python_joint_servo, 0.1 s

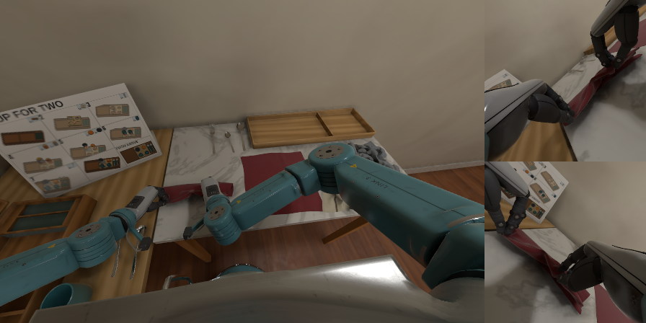R joints 67 6 -110 107 0 -90 109, 396 73 880, 30 13 -94, 94 13 32, 0, tips 16 45 122, 23 55 125, 3 50 123. L joints 19 69 -62 129 -18 -42 87, 391 228 875, 31 -16 -94, -92 20 -34, 0, tips 12 -42 125, 21 -49 125, 9 -54 127. Torso joints 354. Base. Camera 127 -10 1402, 60 -8 -79, -13 -99 0
right.servo_j([1.161, 0.098, -1.924, 1.873, 0.004, -1.567, 1.901])
right.gripper.move(0.000)
right.move_thumb(0.016, 0.045, 0.122)
right.move_index(0.023, 0.055, 0.125)
right.move_middle(0.003, 0.050, 0.123)
left.servo_j([0.338, 1.205, -1.082, 2.252, -0.317, -0.730, 1.511])
left.gripper.move(0.000)
left.move_thumb(0.012, -0.042, 0.125)
left.move_index(0.021, -0.049, 0.125)
left.move_middle(0.009, -0.054, 0.127)
torso.move(0.354)
base.move(0.000, 0.000, 0.000)

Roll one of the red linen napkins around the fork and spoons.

right.servo_j([1.134, 0.077, -1.963, 1.857, -0.073, -1.607, 1.932])
right.move_thumb(0.019, 0.072, 0.107)
right.move_index(0.019, 0.033, 0.114)
right.move_middle(0.004, 0.044, 0.119)
left.servo_j([0.306, 1.201, -1.105, 2.241, -0.466, -0.737, 1.613])
left.move_thumb(0.020, -0.083, 0.105)
left.move_index(0.019, -0.026, 0.113)
left.move_middle(0.005, -0.039, 0.118)
torso.move(0.353)
